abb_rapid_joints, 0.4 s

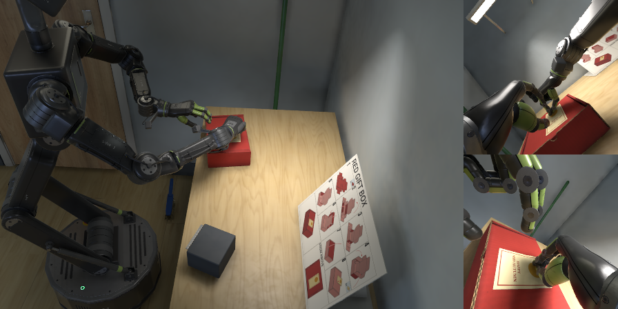R joints 48 17 -52 60 92 -33 -53, 624 4 867, 26 40 -88, 49 73 48, 0, tips 14 43 120, 24 48 125, 4 49 124, -10 41 60, -22 40 54. L joints 49 32 -91 112 -38 -65 91, 500 11 922, 71 -18 -68, -63 27 -73, 46, tips 11 -23 126, 21 -84 125, 4 -85 125, -10 -40 66, -21 -39 60. Torso joints 458. Base. Camera 349 -1225 1888, 16 73 -67, 98 -20 2
T_ROB_R: MoveAbsJ [48.0,17.0,-52.4,60.4,92.5,-32.6,-53.1], vmax, fine, tool0;
T_ROB_R: g_MoveTo 0.0;
T_ROB_R: Set_thumb [13.9,42.5,119.6];
T_ROB_R: Set_index [24.5,47.9,124.9];
T_ROB_R: Set_middle [4.4,48.8,124.0];
T_ROB_R: Set_ring [-9.8,41.4,60.4];
T_ROB_R: Set_little [-21.7,40.2,54.3];
T_ROB_L: MoveAbsJ [48.8,32.4,-91.2,112.2,-38.0,-64.8,91.1], vmax, fine, tool0;
T_ROB_L: g_MoveTo 46.0;
T_ROB_L: Set_thumb [11.3,-23.3,126.4];
T_ROB_L: Set_index [21.4,-84.0,124.7];
T_ROB_L: Set_middle [4.0,-84.7,125.0];
T_ROB_L: Set_ring [-9.8,-40.5,66.1];
T_ROB_L: Set_little [-21.3,-39.0,59.8];
Set_torso [458.2];
Set_base [0.0,0.0,0.0];

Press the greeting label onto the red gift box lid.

T_ROB_R: MoveAbsJ [48.1,21.1,-55.1,69.1,86.7,-31.6,-42.3], vmax, fine, tool0;
T_ROB_R: g_MoveTo 0.2;
T_ROB_R: Set_thumb [16.7,67.6,109.4];
T_ROB_R: Set_index [19.7,36.5,119.3];
T_ROB_R: Set_middle [3.7,37.3,117.7];
T_ROB_R: Set_ring [-9.8,41.4,58.4];
T_ROB_R: Set_little [-21.3,40.6,53.2];
T_ROB_L: MoveAbsJ [50.2,44.1,-90.6,119.8,-37.5,-61.0,93.1], vmax, fine, tool0;
T_ROB_L: g_MoveTo 45.7;
T_ROB_L: Set_thumb [11.8,-24.1,125.9];
T_ROB_L: Set_index [21.9,-84.0,124.8];
T_ROB_L: Set_ring [-9.8,-40.6,65.6];
T_ROB_L: Set_little [-21.5,-39.3,59.5];
